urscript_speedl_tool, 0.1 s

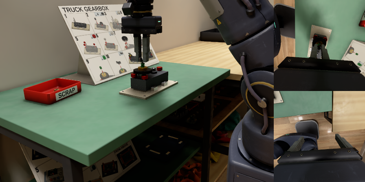R 383 45 946, 0 100 0, 62 0 78, 110. L 11 154 803, 0 100 0, -87 0 49, 13. Camera 263, -1 31 95, 100 3 0

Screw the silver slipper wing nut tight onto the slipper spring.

speedl(in_tool([0.000, 0.000, 0.000, 0.00, 0.00, 0.00]), a=5) # right
rq_move(0) # right
speedl(in_tool([0.000, 0.000, 0.000, 0.00, 0.00, 0.00]), a=5) # left
rq_move(173) # left
